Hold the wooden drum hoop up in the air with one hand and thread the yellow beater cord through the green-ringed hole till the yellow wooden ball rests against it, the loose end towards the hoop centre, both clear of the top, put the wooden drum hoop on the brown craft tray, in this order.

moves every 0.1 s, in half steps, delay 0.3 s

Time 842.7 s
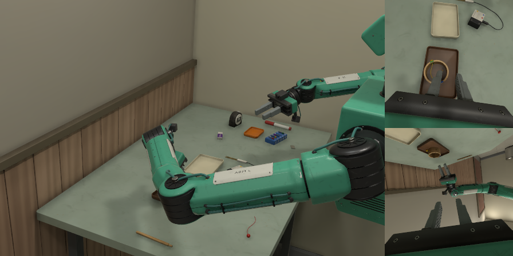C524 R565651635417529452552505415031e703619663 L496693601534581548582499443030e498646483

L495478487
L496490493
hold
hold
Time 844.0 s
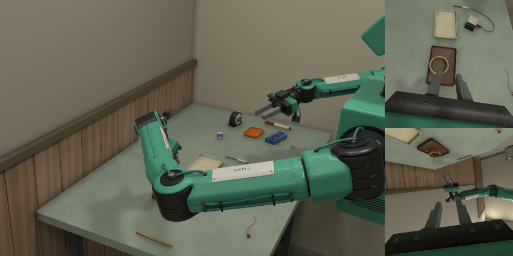C524 R565651635417529452552505415031e703619663 L492684596534581547582498443030e496641479

done
